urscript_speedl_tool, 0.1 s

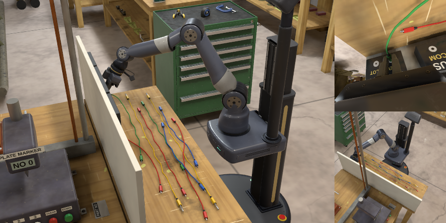R -336 976 1735, -54 82 -19, 33 0 -94, 11. Base. Camera 1051, -2 53 85, 100 3 0

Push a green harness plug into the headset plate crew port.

speedl(in_tool([-0.001, 0.006, 0.003, 0.00, 0.00, -0.03]), a=5)
rq_move(194)
set_base([0.000, 0.000, 0.00])
